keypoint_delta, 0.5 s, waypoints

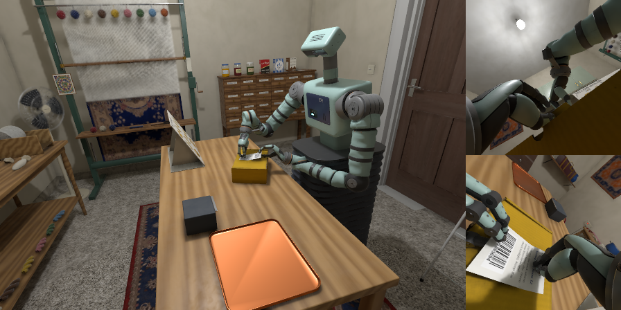R 28 484 1128, -1 100 -1, -50 -1 -87, 0, tips 10 36 102, 19 39 104, 3 41 104. L 118 469 1114, -97 21 12, 23 97 11, 13, tips 13 -26 104, 17 -51 105, 4 -51 105. Base. Camera 576, -2 39 92, 100 6 0

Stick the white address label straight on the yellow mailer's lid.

R519505498501500501501500501t501500500i500502501m499501501 L500501500501504501499496500t500502500i500499500m500500500 B500500500
